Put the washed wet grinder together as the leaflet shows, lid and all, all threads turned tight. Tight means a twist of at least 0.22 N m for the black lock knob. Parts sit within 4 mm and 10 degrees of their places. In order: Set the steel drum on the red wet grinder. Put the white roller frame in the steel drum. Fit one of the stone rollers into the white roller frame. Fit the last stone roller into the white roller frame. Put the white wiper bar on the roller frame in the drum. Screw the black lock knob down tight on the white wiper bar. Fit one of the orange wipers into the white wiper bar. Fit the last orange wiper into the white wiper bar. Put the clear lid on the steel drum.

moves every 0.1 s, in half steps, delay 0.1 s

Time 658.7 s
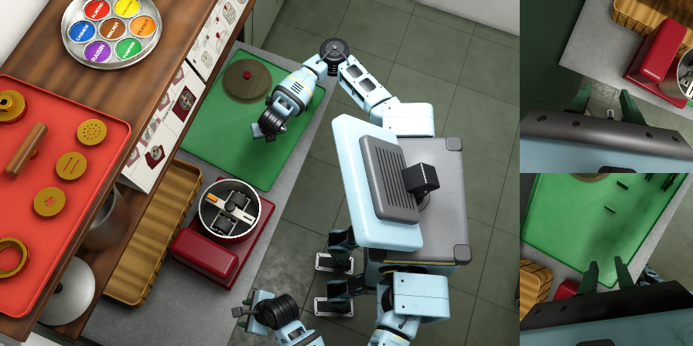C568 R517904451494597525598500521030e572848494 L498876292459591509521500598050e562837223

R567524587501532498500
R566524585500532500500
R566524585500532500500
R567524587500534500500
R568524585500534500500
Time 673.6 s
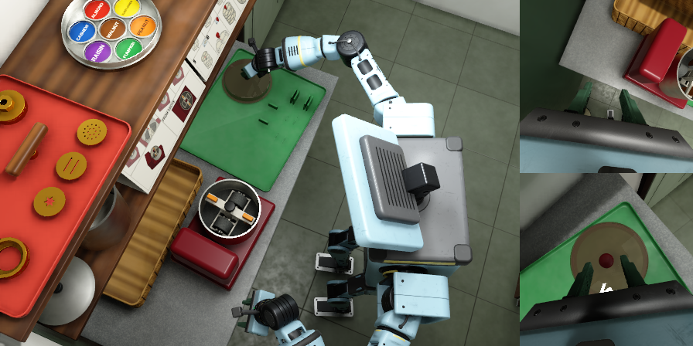C568 R499927531469588536576500565050e586847500 L499876292459591509521500598050e562837223

R491518507
R484536511
R489542507
R496536502
R500528500
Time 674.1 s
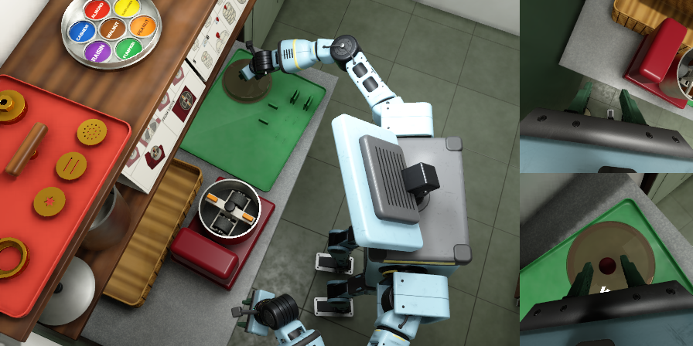C568 R497934532469588535576500565050e581850498 L498876292459591509521500598050e562837223

R500520500
R500512500
hold
hold
R500500500500500500460
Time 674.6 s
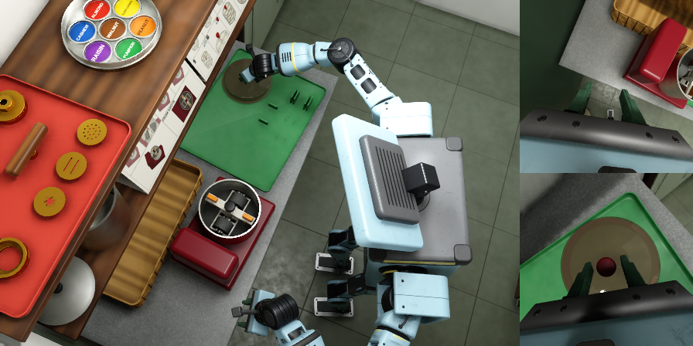C568 R497938533469588536576500565050e580852497 L498876292459591509521500598050e562837223

R500500500500500500460
R500500500500500500460
R500500500500500500469
hold
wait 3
R500484500
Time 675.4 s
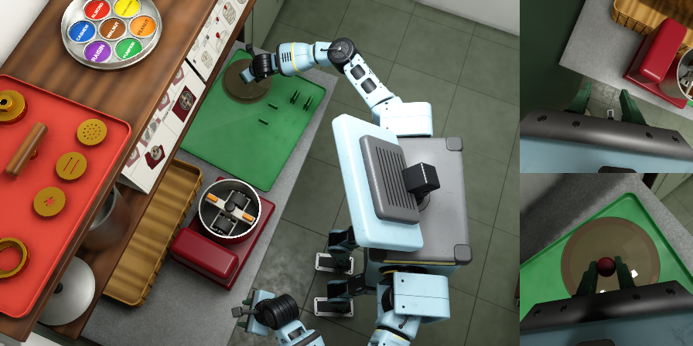C568 R497938533469588536576500565031e580852497 L499876292459591509521500598050e562837223

R501464494
R508442475500494500500
R518428450500488500500
R526422436498488499500
R529422429498486499500
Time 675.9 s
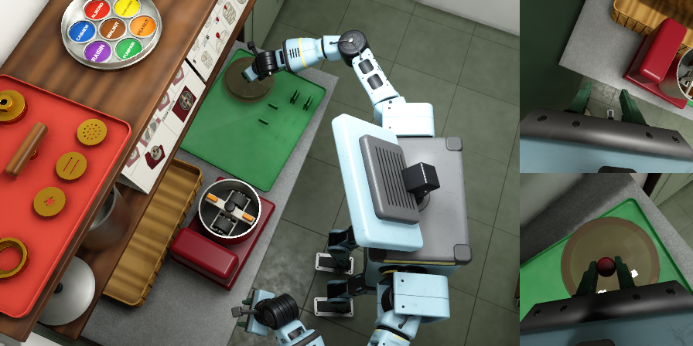C568 R500924525467588534572500570031e587847500 L498876292459591509521500598050e562837223

R526426425500486500500
R523428423500486500500
R520430419498486499500
R516434414498486499500
R512440409498486499500
